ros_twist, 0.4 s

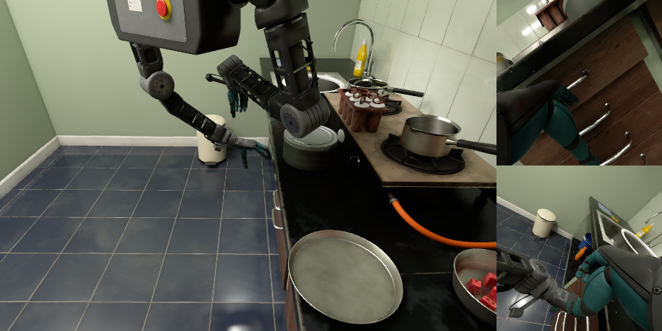R 308 63 231, 1 1 -100, 92 38 1, 46, tips 15 17 124, 21 77 125, 4 77 126, -13 78 122. L 378 -1 -21, 22 -41 -89, -44 77 -46, 96, tips 15 12 123, 21 -106 124, 4 -108 125, -13 -107 122. Base. Camera -560 -638 682, 68 50 -54, 60 -80 1

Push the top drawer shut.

right_twist: {linear: {x: 0.000, y: 0.000, z: 0.000}, angular: {x: 0.00, y: 0.00, z: 0.00}}
right_gripper: {position: 0.045}
right_thumb: {thumb_x: 0.000, thumb_y: 0.000, thumb_z: 0.000}
right_index: {index_x: 0.000, index_y: 0.000, index_z: 0.000}
right_middle: {middle_x: 0.000, middle_y: 0.000, middle_z: 0.000}
right_ring: {ring_x: 0.000, ring_y: 0.000, ring_z: 0.000}
left_twist: {linear: {x: 0.041, y: -0.055, z: -0.002}, angular: {x: -0.04, y: -0.03, z: -0.02}}
left_gripper: {position: 0.096}
left_thumb: {thumb_x: 0.000, thumb_y: 0.000, thumb_z: 0.000}
left_index: {index_x: 0.000, index_y: 0.000, index_z: 0.000}
left_middle: {middle_x: 0.000, middle_y: 0.001, middle_z: 0.004}
left_ring: {ring_x: 0.000, ring_y: 0.000, ring_z: 0.000}
cmd_vel: {linear: {x: 0.000, y: 0.000}, angular: {z: 0.000}}
